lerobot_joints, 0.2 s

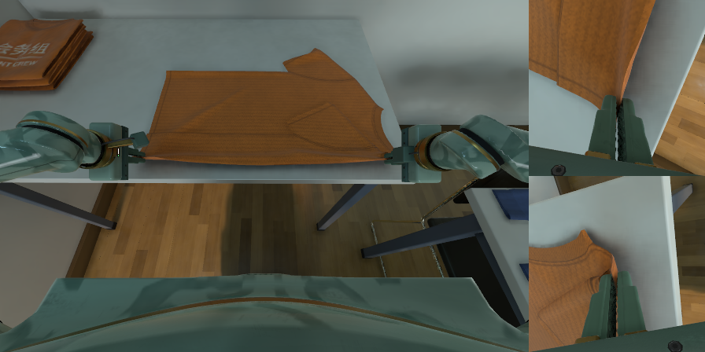R joints 72 78 -83 136 -159 78 -45, 441 -313 40, 46 0 -89, -89 0 -46, 4. L joints 63 76 -72 135 68 -82 -1, 445 311 41, 45 1 -89, -89 0 -45, 5. Torso joints 238. Base. Head 0 63. Camera 173 0 472, 45 0 -89, 0 -100 0
{"right_j1.pos": 72.4, "right_j2.pos": 77.7, "right_j3.pos": -83.5, "right_j4.pos": 135.5, "right_j5.pos": -158.6, "right_j6.pos": 78.5, "right_j7.pos": -45.2, "right_grip.pos": 4, "left_j1.pos": 63.0, "left_j2.pos": 76.0, "left_j3.pos": -72.4, "left_j4.pos": 134.8, "left_j5.pos": 67.8, "left_j6.pos": -82.1, "left_j7.pos": -1.4, "left_grip.pos": 4, "t1.pos": 238.3, "forward.pos": 0.0, "left.pos": 0.0, "turn_left.pos": 0.0, "pan.pos": 0.0, "tilt.pos": 62.9}

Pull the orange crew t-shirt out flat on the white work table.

{"right_j1.pos": 70.7, "right_j2.pos": 78.4, "right_j3.pos": -84.3, "right_j4.pos": 136.5, "right_j5.pos": -160.7, "right_j6.pos": 77.5, "right_j7.pos": -43.4, "right_grip.pos": 6, "left_j1.pos": 61.4, "left_j2.pos": 76.7, "left_j3.pos": -73.2, "left_j4.pos": 135.7, "left_j5.pos": 65.2, "left_j6.pos": -81.1, "left_j7.pos": -0.5, "left_grip.pos": 6, "t1.pos": 238.3, "forward.pos": 0.1, "left.pos": 0.0, "turn_left.pos": 0.0, "pan.pos": 0.0, "tilt.pos": 62.9}
